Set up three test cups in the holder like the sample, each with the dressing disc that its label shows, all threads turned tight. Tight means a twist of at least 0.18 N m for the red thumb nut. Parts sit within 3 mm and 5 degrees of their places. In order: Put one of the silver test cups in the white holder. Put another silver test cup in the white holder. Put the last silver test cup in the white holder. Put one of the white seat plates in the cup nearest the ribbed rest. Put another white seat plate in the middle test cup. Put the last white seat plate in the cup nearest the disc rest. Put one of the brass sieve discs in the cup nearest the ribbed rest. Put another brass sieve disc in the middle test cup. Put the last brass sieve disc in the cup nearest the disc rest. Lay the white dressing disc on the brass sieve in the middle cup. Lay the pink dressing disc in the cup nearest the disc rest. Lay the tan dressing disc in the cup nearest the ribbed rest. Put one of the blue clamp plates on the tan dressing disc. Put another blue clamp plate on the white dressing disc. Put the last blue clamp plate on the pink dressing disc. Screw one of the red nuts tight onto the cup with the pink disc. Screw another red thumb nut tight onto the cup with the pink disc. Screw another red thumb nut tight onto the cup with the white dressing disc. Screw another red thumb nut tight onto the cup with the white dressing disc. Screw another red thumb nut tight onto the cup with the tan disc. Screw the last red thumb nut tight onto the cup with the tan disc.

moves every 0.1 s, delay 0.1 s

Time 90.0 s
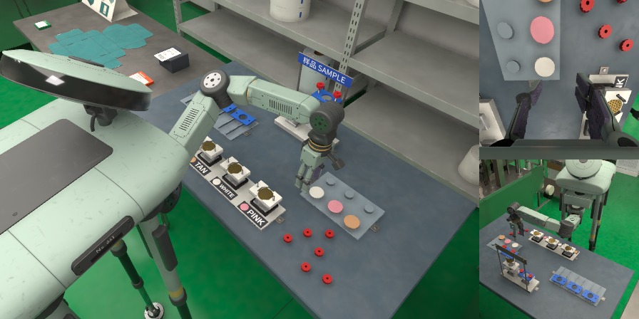C546 R554703417497600498426497433060e481656469

R518517505502500497500
R509513502
R503507500
R501503500
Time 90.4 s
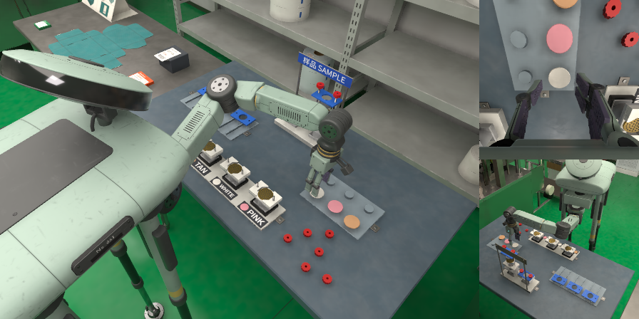C546 R561710418500600500426500433060e485659467

hold
hold
R499504500
R499509500
R499514500
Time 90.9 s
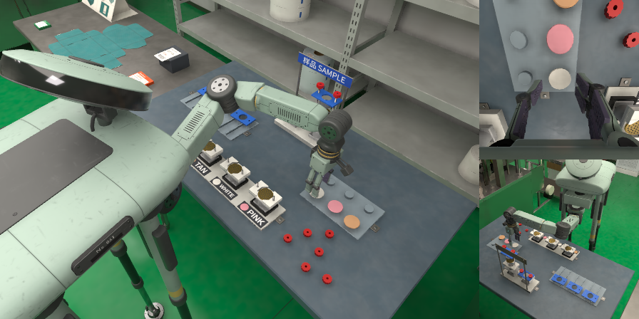C546 R561711418500600500426500433060e485659467

R499515500
R499513500
R500509500
R500504500
